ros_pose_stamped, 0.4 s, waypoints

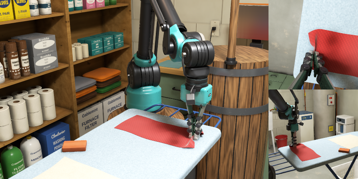R 169 503 898, 0 0 -100, 70 -71 0, 3. Camera 526 1386 1374, -18 -93 -33, -98 19 -2
pose: {position: {x: 0.1688, y: 0.5026, z: 0.8983}, orientation: {x: 0.925, y: 0.381, z: -0.001, w: 0.001}}
gripper: {position: 0.0026}

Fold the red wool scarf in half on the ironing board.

pose: {position: {x: 0.1911, y: 0.4787, z: 0.9332}, orientation: {x: 0.925, y: 0.380, z: -0.004, w: -0.010}}
gripper: {position: 0.0052}
